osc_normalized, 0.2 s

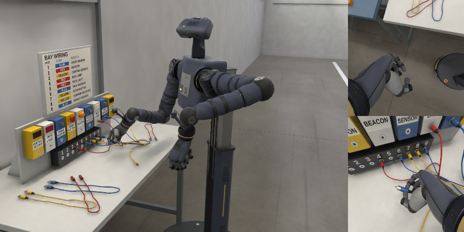R 501 -150 76, 46 36 -81, 24 -93 -28, 2, tips 18 34 106, 19 58 108, 7 45 62, -10 43 56, -22 42 51. L 310 491 209, -50 -21 -84, -84 -12 53, 11, tips 17 -29 107, 18 -65 107, 7 -44 74, -10 -41 66, -21 -39 59. Base. Camera 797 1677 803, -33 -90 -29, -94 34 2

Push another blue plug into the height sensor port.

[0.068, -0.076, 0.062, 0.145, -0.007, -0.262, 1.00, 0.000, 0.000, 0.000, 0.000, 0.000, 0.000, 0.000, 0.000, 0.000, 0.000, 0.000, 0.000, 0.000, 0.000, 0.000, 0.000, 0.000, 0.000, 0.000, 0.000, 0.000, 0.78, 0.000, 0.000, 0.000, 0.000, 0.000, 0.000, 0.000, 0.000, 0.000, 0.000, 0.000, 0.000, 0.000, 0.000, 0.000, 0.000, 0.000, 0.000]
